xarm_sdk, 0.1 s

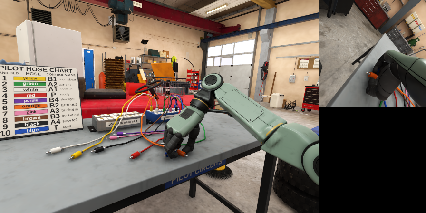R 441 44 849, 18 -2 -98, 12 99 1, 10, tips 22 35 129, 23 77 130, 8 53 89, -14 48 79. Camera 133 435 1100, 71 -68 -18, -69 -73 4
arm.set_servo_cartesian([441.3, 44.1, 848.9, 179.7, 10.2, 172.9])
arm.set_gripper_position(77)
arm.move_thumb(22.2, 35.4, 128.6)
arm.move_index(23.4, 77.1, 129.9)
arm.move_middle(8.0, 52.7, 89.2)
arm.move_ring(-13.7, 48.2, 79.4)

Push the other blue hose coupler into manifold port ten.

arm.set_servo_cartesian([441.1, 43.7, 847.5, 179.9, 10.1, 172.9])
arm.set_gripper_position(36)
arm.move_thumb(22.2, 39.0, 128.6)
arm.move_index(23.4, 73.4, 130.8)
arm.move_middle(8.0, 52.7, 88.9)
arm.move_ring(-13.8, 48.2, 79.5)
